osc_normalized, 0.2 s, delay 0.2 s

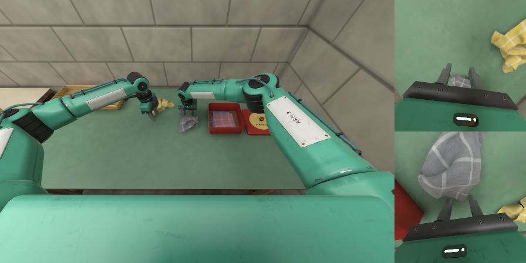R 724 58 33, 19 -1 -98, 4 100 0, 41. L 620 235 121, -1 -9 -100, 100 -8 0, 44. Base. Head 0 54. Camera 130 2 664, 58 0 -82, 0 -100 0

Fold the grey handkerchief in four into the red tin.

[0.000, 0.001, -0.004, 0.000, 0.000, 0.000, 0.25, 0.000, 0.000, 0.000, 0.000, 0.000, 0.000, 0.20, 0.000, 0.000, 0.000, 0.000, 0.000]
